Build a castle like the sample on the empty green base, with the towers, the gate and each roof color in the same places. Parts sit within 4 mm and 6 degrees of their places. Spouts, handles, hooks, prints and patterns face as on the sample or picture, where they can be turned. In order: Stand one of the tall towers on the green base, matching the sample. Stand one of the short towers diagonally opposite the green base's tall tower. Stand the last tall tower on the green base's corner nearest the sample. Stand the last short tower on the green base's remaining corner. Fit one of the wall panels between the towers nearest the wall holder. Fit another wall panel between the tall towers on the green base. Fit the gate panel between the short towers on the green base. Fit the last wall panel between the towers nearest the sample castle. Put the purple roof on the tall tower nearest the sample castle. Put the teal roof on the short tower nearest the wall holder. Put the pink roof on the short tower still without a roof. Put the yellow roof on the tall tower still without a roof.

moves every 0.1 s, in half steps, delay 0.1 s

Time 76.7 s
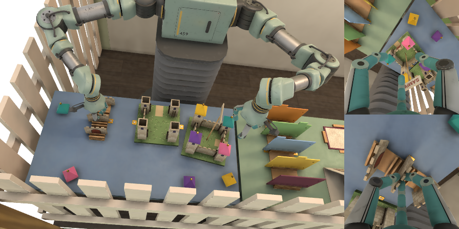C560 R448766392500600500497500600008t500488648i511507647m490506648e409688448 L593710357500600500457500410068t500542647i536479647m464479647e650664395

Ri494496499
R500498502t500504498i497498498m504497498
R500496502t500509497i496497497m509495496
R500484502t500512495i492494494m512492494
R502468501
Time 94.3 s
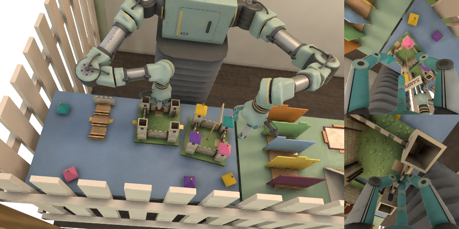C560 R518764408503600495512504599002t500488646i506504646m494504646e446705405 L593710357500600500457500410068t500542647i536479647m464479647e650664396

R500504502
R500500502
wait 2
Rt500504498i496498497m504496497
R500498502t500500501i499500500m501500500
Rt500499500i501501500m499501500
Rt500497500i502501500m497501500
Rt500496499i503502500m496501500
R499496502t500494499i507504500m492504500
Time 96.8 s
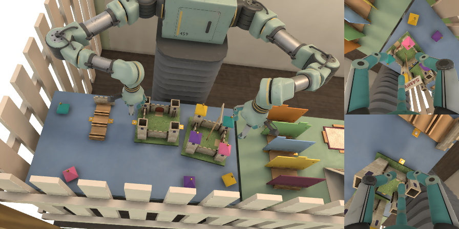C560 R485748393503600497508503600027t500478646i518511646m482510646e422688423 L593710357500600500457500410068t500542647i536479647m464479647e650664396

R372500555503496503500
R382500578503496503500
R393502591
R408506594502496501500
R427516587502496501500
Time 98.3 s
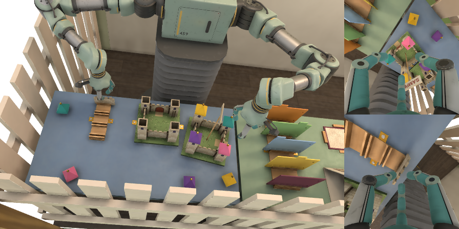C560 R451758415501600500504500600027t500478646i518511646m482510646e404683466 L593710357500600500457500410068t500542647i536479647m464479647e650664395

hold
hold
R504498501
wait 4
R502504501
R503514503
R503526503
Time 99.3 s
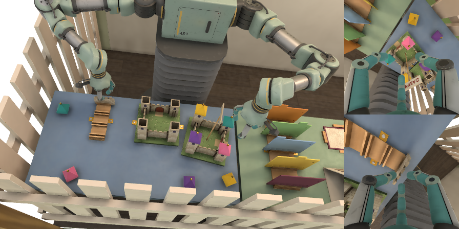C560 R452759415501600500504500600027t500478646i518511646m482510646e404683465 L593710357500600500457500410068t500542647i536479647m464479647e650664395

R503534503500500502500
R502532501
R502524501t500504500i497498500m503499500
R502514501498500500500t500505500m503498500
R502508501t500505500i497498500m503498500
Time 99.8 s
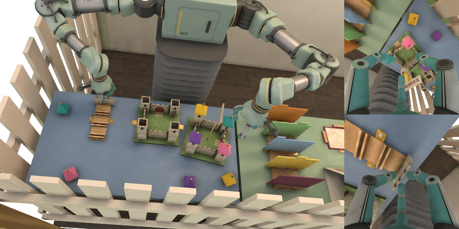C560 R452765415500600500504500600025t500479646i518511646m482510646e405685463 L593710357500600500457500410068t500542647i536479647m464479647e650664395

Rt500505500i497498500m504498500
Rt500505500i497498500
Rt500505500i496498500m504498500
R502498501t500505500i496498500m504498500
Rt500505500i496498500m504498500
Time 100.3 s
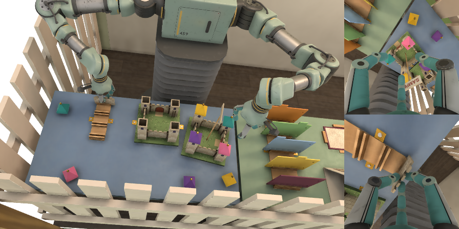C560 R452766415500600500504500600012t500488647i513508646m487508646e405686463 L593710357500600500457500410068t500542647i536479647m464479647e650664395

Rt500499500i496497500m499500500
Ri496496500
R500496502i495496499
R500486502t500503499i498498499m502499499
R500470502t500507497i496497497m506496497
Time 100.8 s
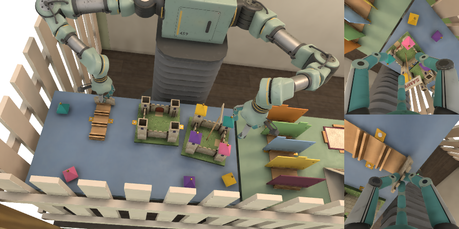C560 R452766415500600500504500600009t500487647i509506647m488507647e405686463 L593710357500600500457500410068t500542647i536479647m464479647e650664395

R502444501t500510495i492495494m510494495
R507422502i492494494
R524404496500496500500i493493495m506495497
R545396491500488500500m504495497
R577402478500478500500t500508497i495493496e514486418
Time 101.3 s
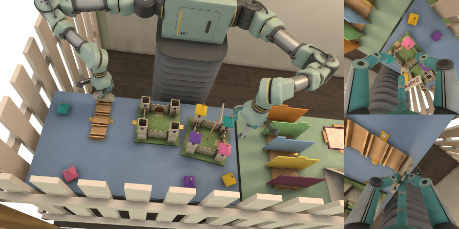C560 R452756415500600499504501600003t500489646i506506645m492506645e404683465 L593710357500600500457500410068t500542647i536479647m464479647e650664395

R604412469500466500500e527484380
R623428462500454500500
R632440460500448500500t500508496i493494496m506495497
R639450460500442498500
R642456459500442498500
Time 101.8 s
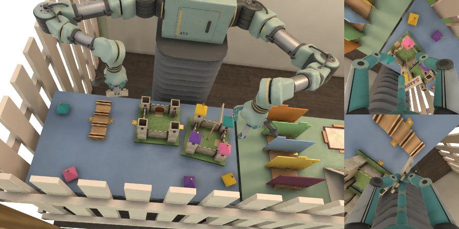C560 R469740410500600499484501599003t500489647i506506645m492506645e410680443 L593710357500600500457500410068t500542647i536479647m464479647e650664395

R642460459498440499500
R642462459498440499500
R642464459498442499500
R642464459498442499500
R642466459498444499500
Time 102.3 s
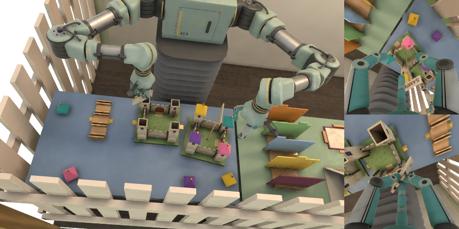C560 R500731400501600499443502582003t500489647i506506646m492506645e430676413 L593710357500600500457500410068t500542647i536479647m464479647e650664395

R640468458498448499500
R631474462498458499500
R613484467498468499500
R581508477498480499500
R547536488
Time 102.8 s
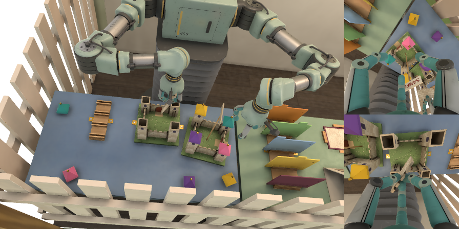C560 R527726392502600498419503558003t500489647i506506646m492506645e456671395 L593710357500600500457500410068t500542647i536479647m464479647e650664396

R519564495500496498500
R504582501
R499588502
R497584503
R499564502
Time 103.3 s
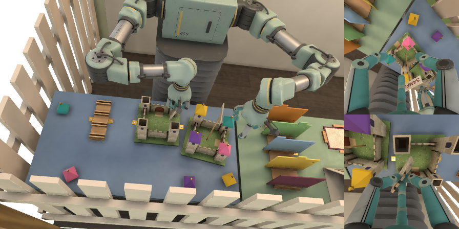C560 R533738390503600498416503554003t500489647i506506646m492506645e462678392 L593710357500600500457500410068t500542647i536479647m464479647e650664396

R499544502
R499522502
hold
hold
hold
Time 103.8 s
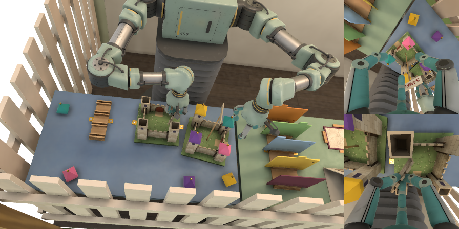C560 R533747390503600498416503554003t500489647i506506646m492506645e462685393 L593710357500600500457500410068t500542647i536479647m464479647e650664396

R500498502
hold
R500498502500488498500
R498500500499468496500
R496502501500448494500
R494504500500436494500
R494504500500436494500
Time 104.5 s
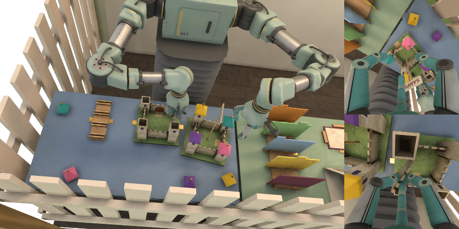C560 R533748390505600498410505543003t500489647i506506646m492506645e461684393 L593710357500600500457500410068t500542647i536479647m464479647e650664396

R496504499499442494500
R498504500499456494500
R499504502499472496500
R499508502500486498500
R499512502500494498500
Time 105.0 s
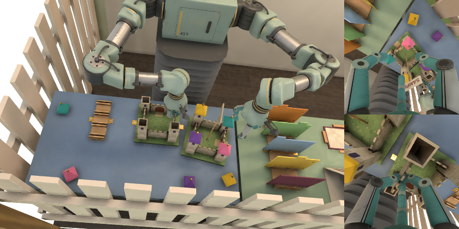C560 R533749390509600501401509508003t500489647i506506646m492506645e458683394 L593710357500600500457500410068t500542647i536479647m464479647e650664396

R499520502
R499528502
R499532502
R499536502
R499536502
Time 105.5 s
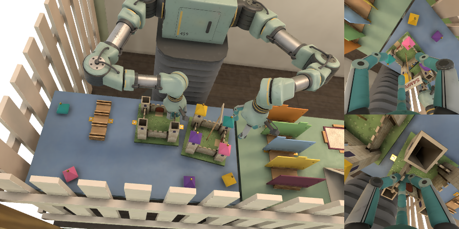C560 R533754390510600501401510505003t500489647i506506646m492506645e458686394 L593710357500600500457500410068t500542647i536479647m464479647e650664396

R499536502
R500536502
R500536502
R500534502i493493495m506495496
R499526502
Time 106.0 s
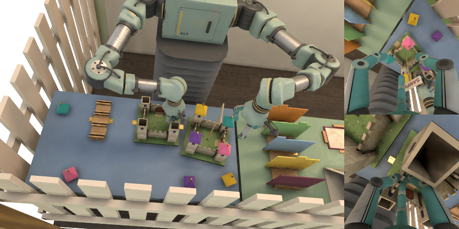C560 R533761389510600501401510505003t500489647i506506646m493506645e458691395 L593710357500600500457500410068t500542647i536479647m464479647e650664396

R499516502
hold
hold
hold
Rt500504498i497496497m503498498
R500498502t500501500i499500500m500500501
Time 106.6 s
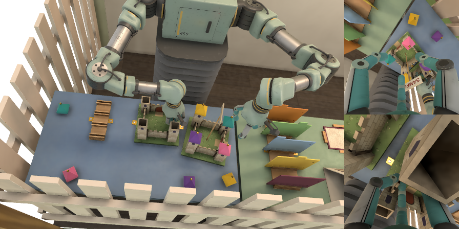C560 R533765390510600501401510505004t500489647i507506646m492506645e458693395 L593710357500600500457500410068t500542647i536479647m464479647e650664396

Rt500499500i501501500m499501500
Rt500497500i502501500m497501500
Rt500496500i504501500m496502500
R499496502t500494499i508503500m493503500
R499486502m495502501
R499472502i505502501m496501501
R499450502
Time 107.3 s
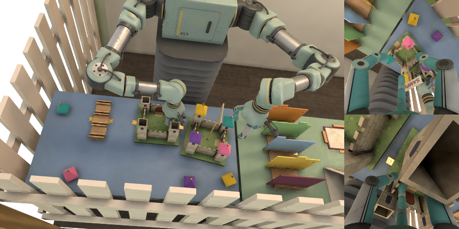C560 R533765390510600501401510505017t500482646i513509646m486509645e458693395 L593710357500600500457500410068t500542647i536479647m464479647e650664396

R500428500
R500406498500504500500
R498390492498508500500
R494382477496520501500
R489384455494532501500t500496500i505502500m495503500
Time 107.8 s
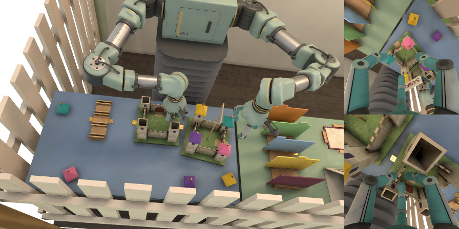C560 R533751389510600500401510506021t500481646i515510647m485509646e458684394 L593710357500600500457500410068t500542647i536479647m464479647e650664396

R483408426494548501500t500487500i512506500m488507500
R481436400492560502500t500480500i518510500m482510500
R483466378490570501500t500482500i517510500m483510500
R489482367487574499500i511506500m489506500
R500494364485576498500
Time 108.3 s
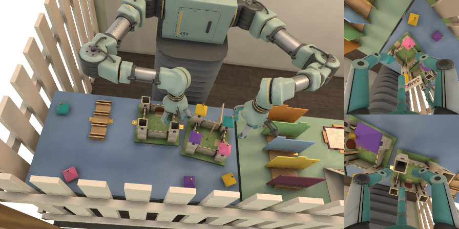C560 R530734374508599493408510537058t500462646i531518647m469518646e457673394 L593710357500600500457500410068t500542647i536479647m464479647e650664396

R515496364484576496500
R532498368484576494500
R550498372483576490500e593528470 Le495500497
R566500378482576488500
R578504387482574486500
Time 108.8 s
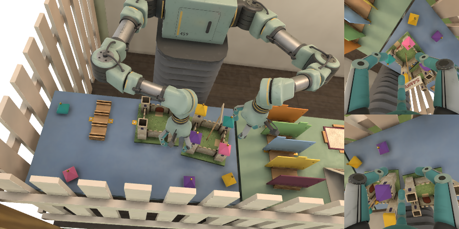C560 R533733346504598481439517577068t500458646i536521647m464521646e469674390 L593710357500600500457500410068t500542647i536479647m464479647e650664396

R581522399482572486500
R579542412481570484500
R564574434482560486500
R544592456484548487500
R525596477489532490500
